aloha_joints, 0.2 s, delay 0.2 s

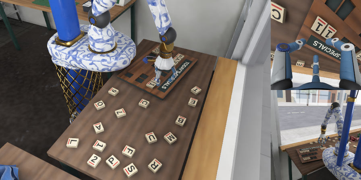R joints 6 28 -1 123 3 29 -92, 432 -42 75, -1 2 -100, 14 99 2, 62, tips 0 -39 147, 34 20 146, -34 20 146. Torso joints 575. Base. Camera 658 -837 777, -31 65 -69, 90 43 0
[0.104, 0.497, -0.021, 2.150, 0.056, 0.509, -1.604, 0.44, 0.000, -0.039, 0.147, 0.034, 0.020, 0.146, -0.034, 0.020, 0.146, 0.575, 0.000, 0.000, 0.000]

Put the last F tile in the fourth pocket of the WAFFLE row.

[0.385, 0.561, -0.026, 2.021, 0.050, 0.574, -1.904, 0.44, 0.000, -0.039, 0.147, 0.034, 0.019, 0.146, -0.034, 0.020, 0.146, 0.575, 0.000, 0.000, 0.000]
